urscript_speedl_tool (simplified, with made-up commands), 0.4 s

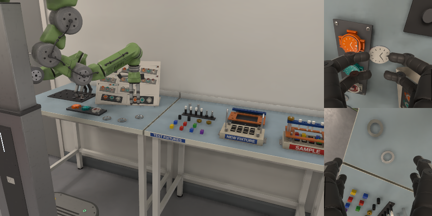R -145 476 1412, 0 100 0, -9 0 100, 126, tips 18 -74 147, 18 74 147, -18 74 147, -18 -74 147. L -493 558 1632, 3 99 -12, 27 11 96, 29, tips 18 24 130, 18 -21 131, -18 -19 130, -18 19 129. Base. Camera 612, 0 36 93, 100 -1 0

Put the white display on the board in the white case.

right: speedl(in_tool([0.000, 0.000, 0.000, 0.00, 0.00, 0.00]), a=5)
right: rq_move(0)
right: set_thumb([0.000, 0.000, 0.000])
right: set_index([0.000, 0.000, 0.000])
right: set_middle([0.000, 0.000, 0.000])
right: set_ring([0.000, 0.000, 0.000])
left: speedl(in_tool([-0.169, -0.148, 0.030, -0.08, -0.21, 0.16]), a=5)
left: rq_move(226)
left: set_thumb([0.000, -0.005, -0.001])
left: set_index([0.000, 0.003, -0.002])
left: set_middle([0.000, 0.005, -0.002])
left: set_ring([0.000, -0.003, 0.000])
set_base([0.000, 0.000, 0.000])
